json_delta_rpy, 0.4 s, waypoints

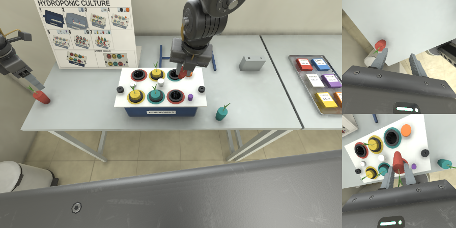R 489 -97 1062, 25 10 -96, -18 -97 -15, 26. L 555 446 1010, -1 0 -100, -73 -68 1, 58. Base. Camera 116 -8 1444, 49 -6 -87, -12 -99 0

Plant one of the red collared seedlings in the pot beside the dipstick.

{"right": {"position": {"x": -5.2, "y": 6.7, "z": -6.0}, "rotation": {"roll": -12.5, "pitch": 0.5, "yaw": 40.7}, "grip": 0.19}, "left": {"position": {"x": 24.9, "y": 71.5, "z": -10.0}, "rotation": {"roll": 0.1, "pitch": -0.4, "yaw": 0.1}}, "base": {"forward": -0.2, "left": 0.0, "turn_left": 0.0}}
